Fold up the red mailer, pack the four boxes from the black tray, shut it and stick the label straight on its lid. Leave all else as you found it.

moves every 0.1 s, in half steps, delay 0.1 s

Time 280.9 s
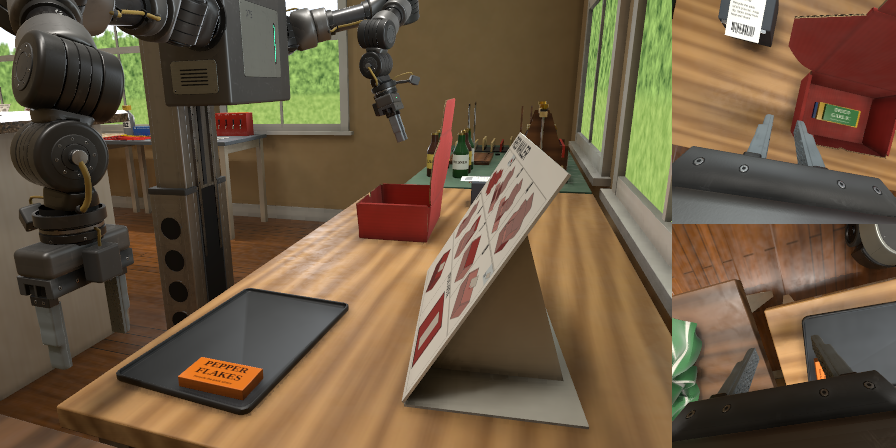C515 R432571377500600500536500593074e408472426 L546538601533594489468500405030e552443653

R557500480
R534500488
hold
hold
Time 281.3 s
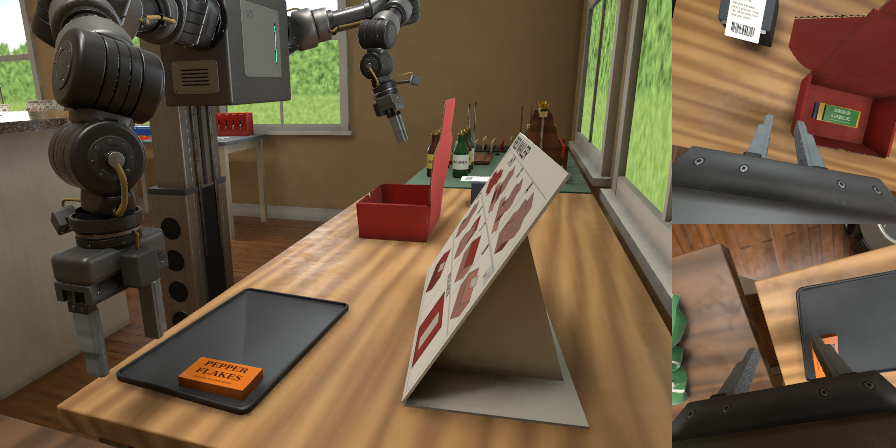C515 R440571374500600500536500593074e418475426 L547539601532594489468500405030e552443653

hold
hold
hold
hold
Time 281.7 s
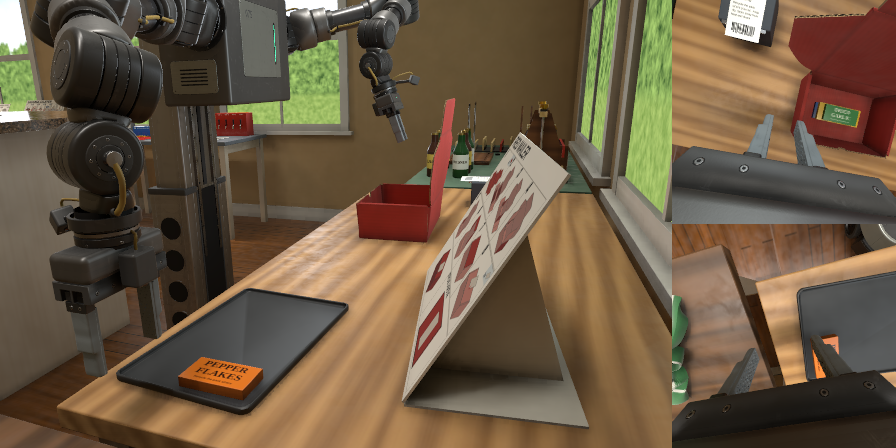C515 R440571374500600500536500593074e417475426 L546538601532594489468500405030e552443653

R500500500
R500500500
hold
hold
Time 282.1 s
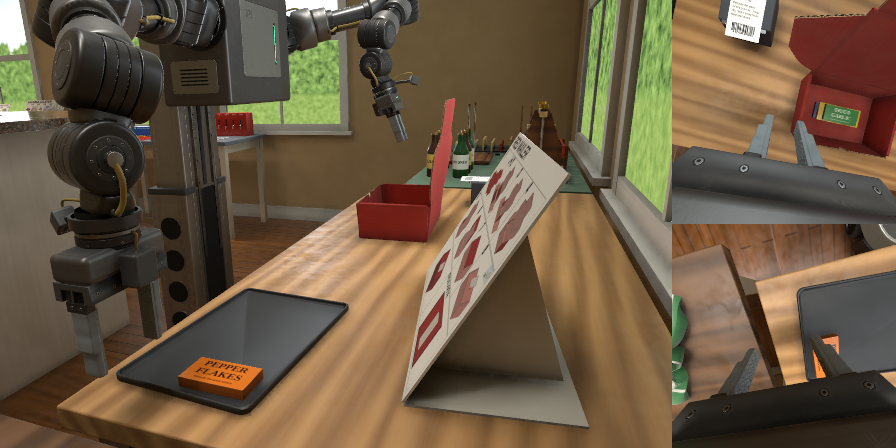C515 R440571374500600500536500593074e418475426 L546538601532594489468500405030e552443653

R523500492
R542500485500502500500
R554500482
R546500484
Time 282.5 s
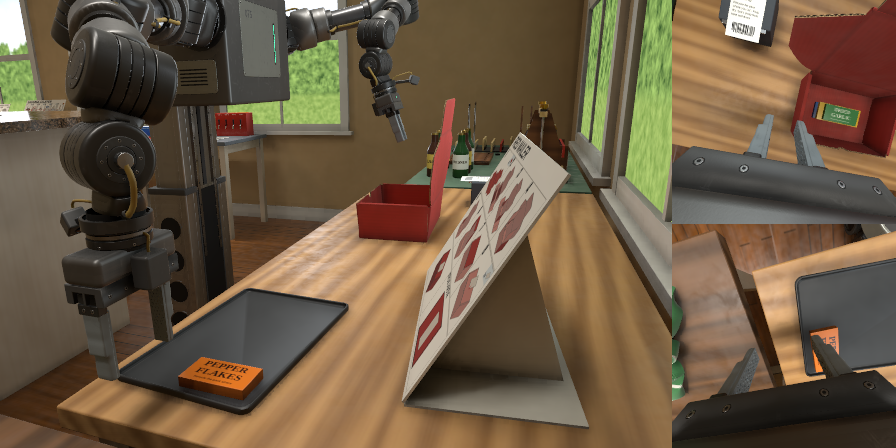C515 R446571372500600500536500593074e428479426 L546538601533594489468500405030e552443653

R529500491
R511498496
hold
hold
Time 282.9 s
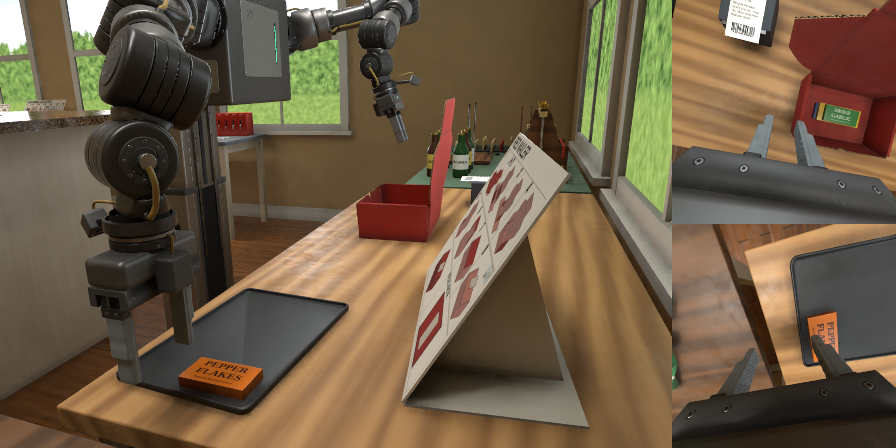C515 R450571371500600500536500593074e436481428 L546538601532594489468500405030e552443653

hold
R470504511
R439502523500498500500
R421496524
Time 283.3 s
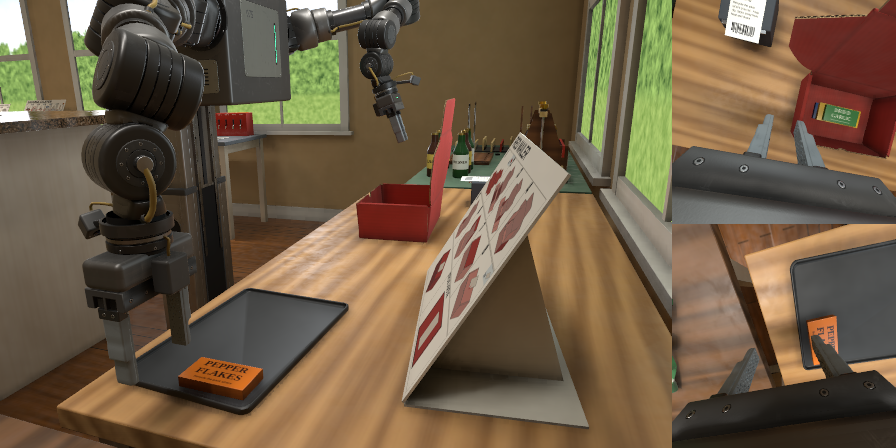C515 R444572373499600500536500593074e425479426 L547539601532594489468500405030e552443653

R433494524500498498500
R460496515
R487498506
hold
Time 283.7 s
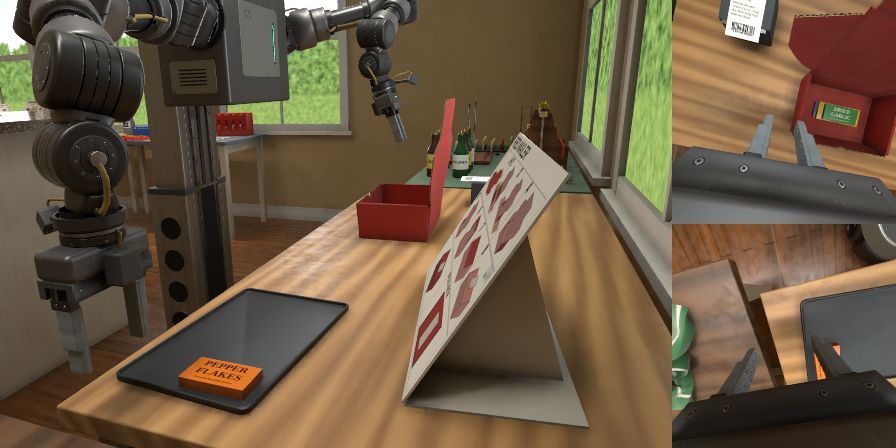C515 R435571376500600500535500594074e412474426 L546538601533594489468500405030e552443653

hold
hold
hold
hold
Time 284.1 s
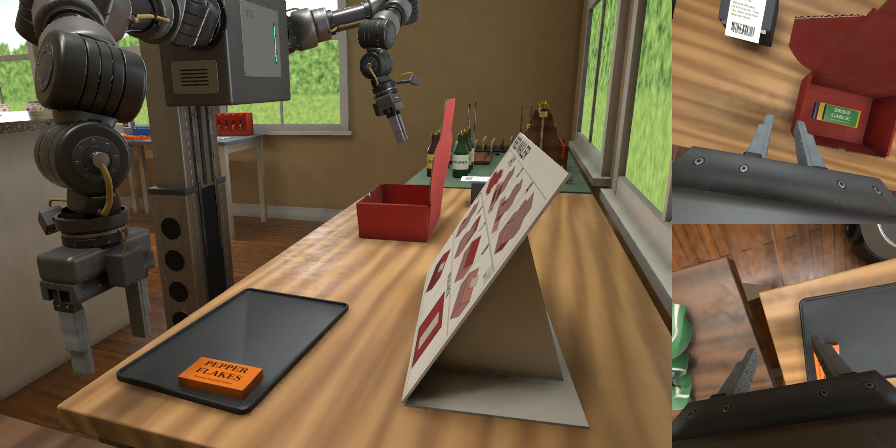C515 R435571376500600500535500594074e412474426 L546538601533594489468500405030e552443653

R498498502
hold
hold
R498500500
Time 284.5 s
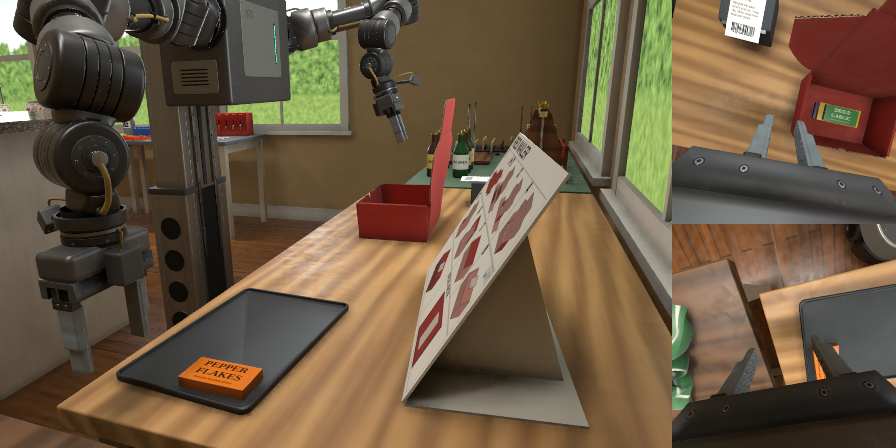C515 R435571376500600500535500594074e411474426 L546538601532594489468500405030e552443653

hold
hold
R527500491
R553500480
